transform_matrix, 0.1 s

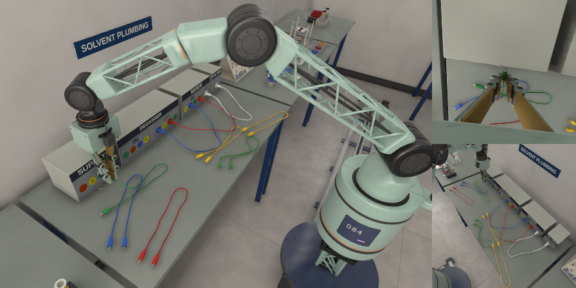R 547 -842 894, 0 1 -100, -100 -1 0, 12. Camera 959 -192 1651, -67 -37 -65, -52 85 5
matrix: 0.007 -1.000 -0.001 0.547 -1.000 -0.007 0.011 -0.842 -0.011 0.001 -1.000 0.894; gripper: 0.012

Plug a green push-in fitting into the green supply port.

matrix: 0.008 -1.000 -0.001 0.547 -1.000 -0.008 0.001 -0.849 -0.001 0.001 -1.000 0.888; gripper: 0.000
